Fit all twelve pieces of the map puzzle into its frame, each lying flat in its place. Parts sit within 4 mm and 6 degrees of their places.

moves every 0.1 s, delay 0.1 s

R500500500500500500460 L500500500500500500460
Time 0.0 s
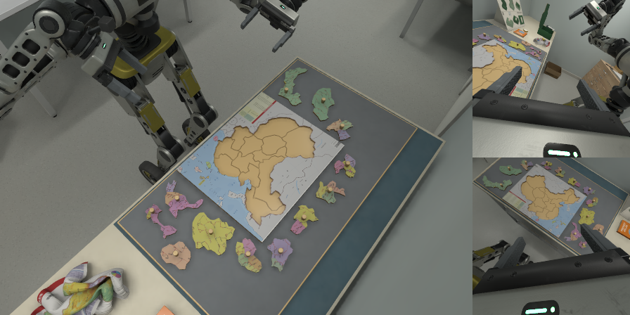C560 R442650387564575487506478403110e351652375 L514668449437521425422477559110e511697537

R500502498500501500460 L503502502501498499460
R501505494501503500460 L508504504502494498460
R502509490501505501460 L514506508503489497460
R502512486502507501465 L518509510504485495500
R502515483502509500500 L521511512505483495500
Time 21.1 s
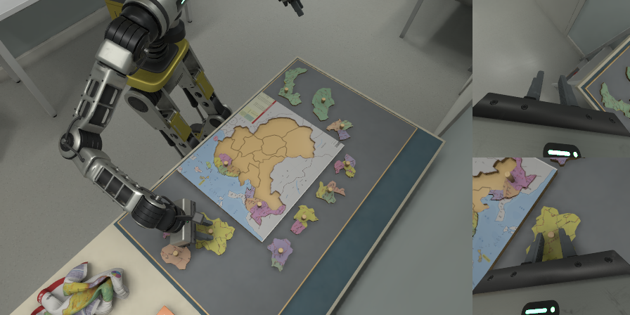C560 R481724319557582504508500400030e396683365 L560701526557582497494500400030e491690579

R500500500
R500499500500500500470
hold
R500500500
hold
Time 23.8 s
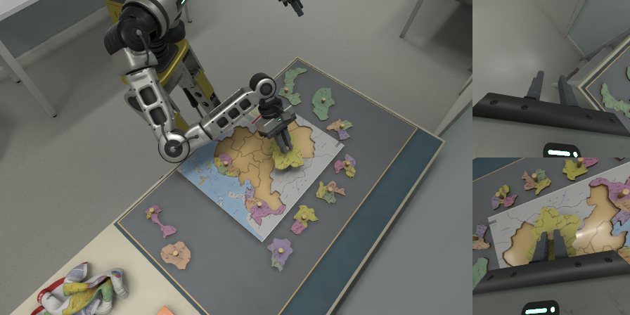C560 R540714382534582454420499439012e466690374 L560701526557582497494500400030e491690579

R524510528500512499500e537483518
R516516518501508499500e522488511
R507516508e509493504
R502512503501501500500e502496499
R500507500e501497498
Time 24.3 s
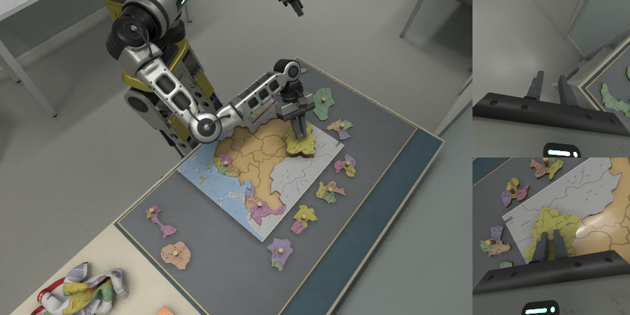C560 R549719393527582450412500453012e477684380 L560701526557582497494500400030e490690579

R500503500e501496497
hold
hold
hold
R500501499
R500502498e501495497
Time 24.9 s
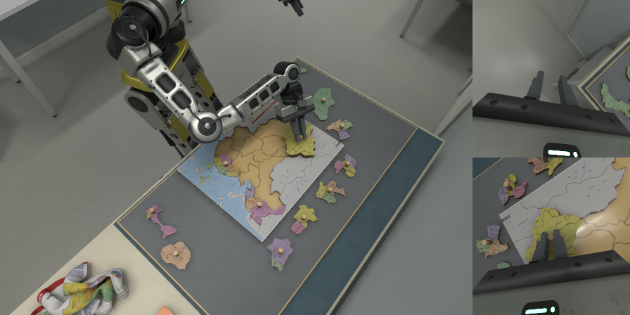C560 R549721393527582450412500453012e477683379 L560701526557582497494500400030e491690579

R500503499e502493496
R500503500e503494497
R501504500e502496499
R501505499e502496499
hold
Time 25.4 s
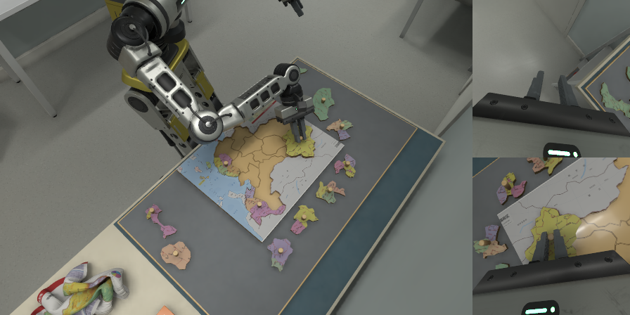C560 R550723393527582450412500453012e478680377 L560701526557582497494500400030e490690579

hold
hold
R500500500500500500518
hold
hold
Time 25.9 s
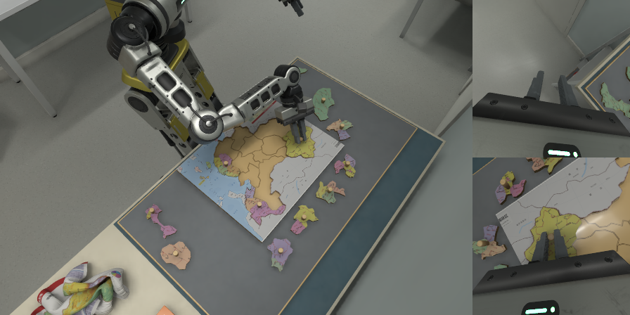C560 R550723393527582450412500453030e478680377 L560701526557582497494500400030e490690579

hold
R500498500
R501490500e504491497
R503481499499499500500e507481493
R512479493499494500500e507473490
R523483486499488500500e504475490
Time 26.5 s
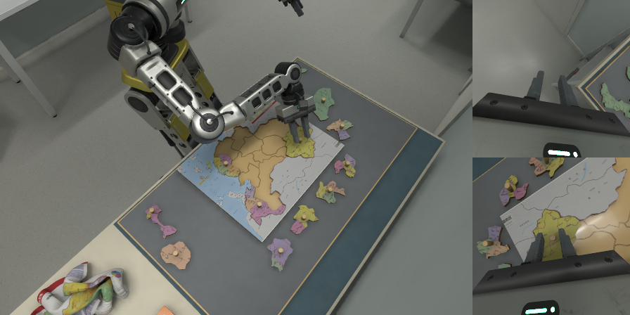C560 R551718392528582450412500452030e480673375 L560701526557582497494500400030e491690579

R530490481500485500500e502484493
R532497481500484500500e501490495
R533500481499483499500
R532501481499483499500
R530501482500484499500
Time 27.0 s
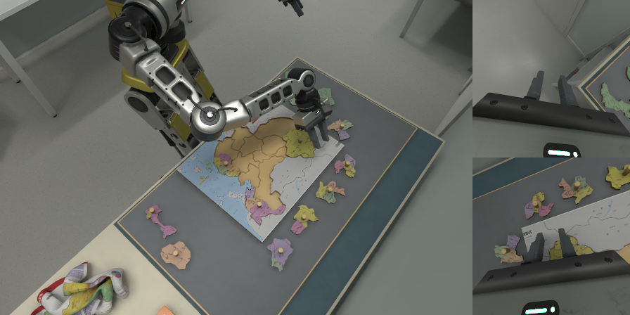C560 R567715382541581458429499429030e481667372 L560701526557582497494500400030e491690579

R529501484500485499500
R523501488499488499500
R516500492499491499500
R509500495
R503500498
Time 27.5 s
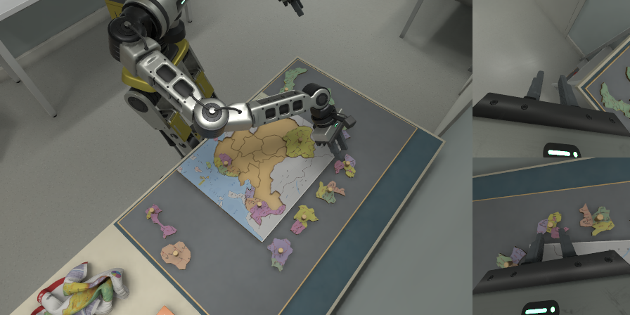C560 R579715375550581468446499416030e483666374 L560701526557582497494500400030e491690579

hold
hold
R506511496
R512521493
R514523492
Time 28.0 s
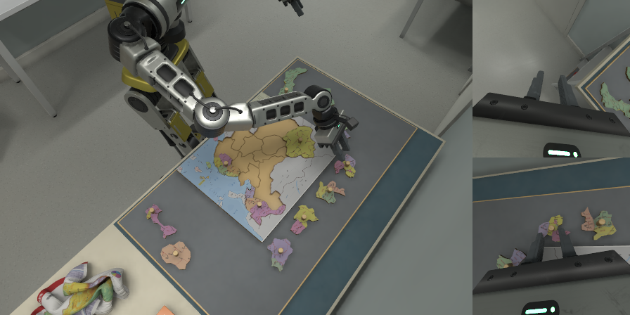C560 R581718374550580468446499416030e485667377 L560701526557582497494500400030e491690579

R511517493
R506510496
hold
hold
R500500500501500500470
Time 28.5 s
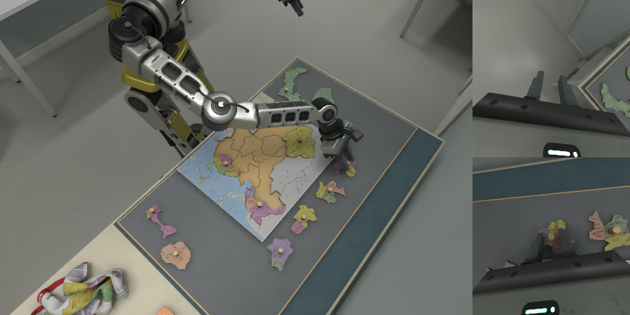C560 R585724372550580468446499416030e487668381 L560701526557582497494500400030e491690579

hold
R500500500500500500500
hold
hold
hold
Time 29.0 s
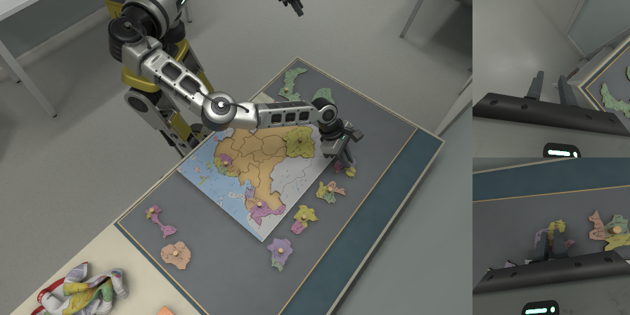C560 R585724372550581468447500416011e487668381 L560701526557582497494500400030e491690579

R500489500
R497478500
R484473498500499500500
R469476496500497501500
R458486494500496501500
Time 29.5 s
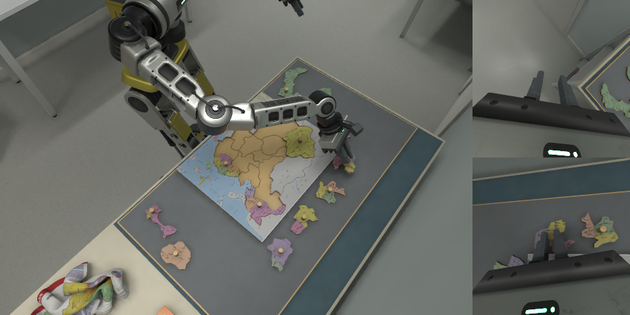C560 R578715371550581469448499414011e481665372 L560701526557582497494500400030e491690579

R452495494500496500500
R450500494500496500500
R450501494500496501500
R450501494501496501500
R450502494501496500500
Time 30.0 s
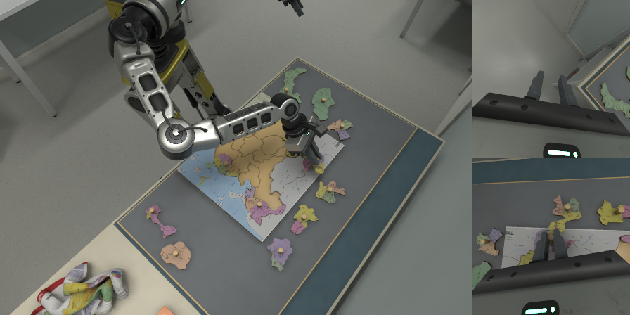C560 R553713368552581473455499411011e458665355 L560701526557582496494500400030e491690579

R450501494500496500500e453490481
R450501494500496501500
R450501494500496501500
R450502495500496500500
R451502495500496500500
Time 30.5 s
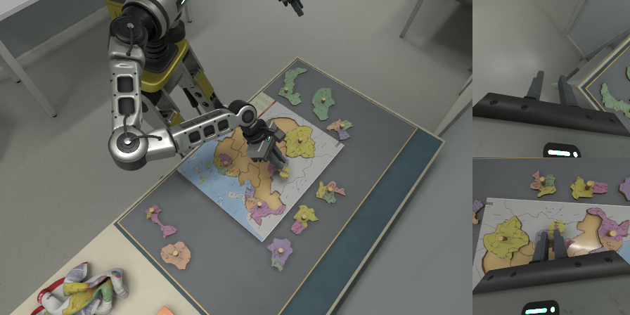C560 R526713365555580476461499408011e432659347 L560701526557582496494500400030e491690579

R454503494501496501500
R465510496501497501500
R477517498500498500500
R489517499
R497513499
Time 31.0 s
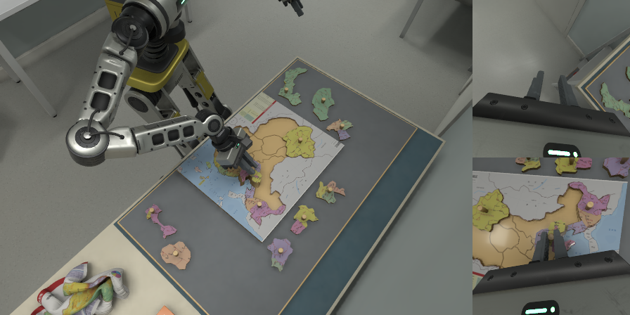C560 R510719364555581479466499406011e416654348 L560701526557582497494500400030e491690579

hold
hold
R500500500
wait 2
R500501500
R500502500
R500503500
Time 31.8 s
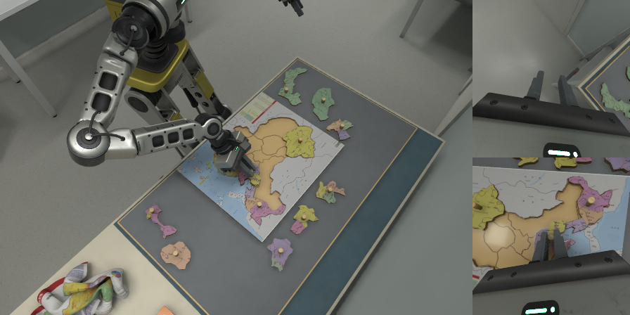C560 R510721363555581479466499406012e417655348 L560701526557582497494500400030e491690579

R500504500
R499505500
R499505499500499500500
R500503499
hold
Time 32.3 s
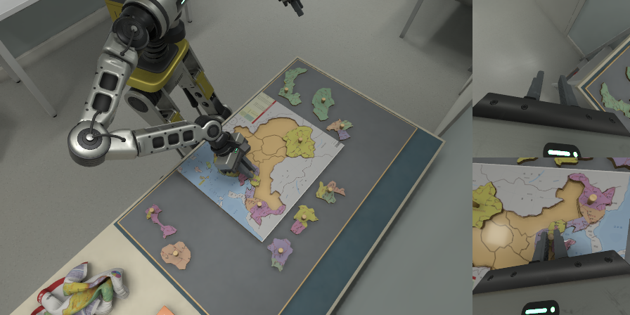C560 R510722363556581480467499406011e416655348 L560701526557582497494500400030e491690579

hold
R500500500500500500500
hold
hold
hold
R500500500500500500518
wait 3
